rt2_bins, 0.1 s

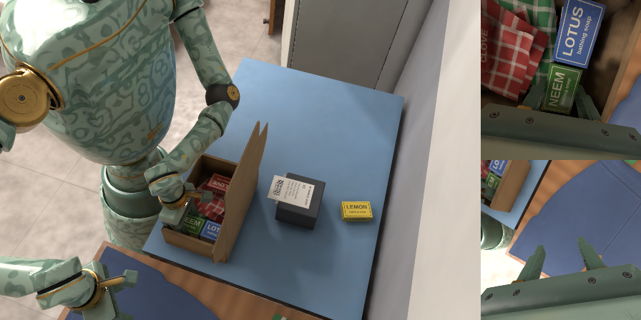R 399 -402 201, 14 22 -97, 84 -55 0, 57. L 349 -132 43, 20 4 -98, 21 -98 0, 50. Base. Camera 728 -474 1063, -30 48 -83, 84 54 0

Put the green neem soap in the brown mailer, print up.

0 128 128 128 128 128 128 122 128 128 127 128 128 128 146 128 128 128
